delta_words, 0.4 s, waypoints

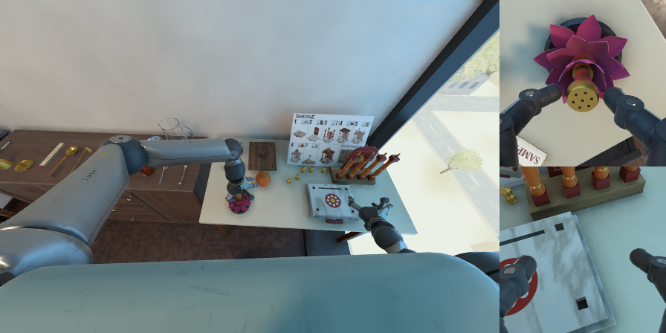R 516 724 294, 26 57 78, 95 -1 -31, 83, tips 0 -51 145, 23 102 129, 0 50 147, -23 102 129. L -55 727 329, 0 100 1, -76 0 -65, 36, tips 0 28 145, 23 -103 129, 0 -26 147, -23 -103 129. Base. Camera 838, 0 83 56, 100 0 0

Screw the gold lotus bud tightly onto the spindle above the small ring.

R right 0 tipaway 0 open 2t500500500i500499501m500500500r500500500 L right 0 ccw 44t500501500i500500500m500499500r500500500 B500500500
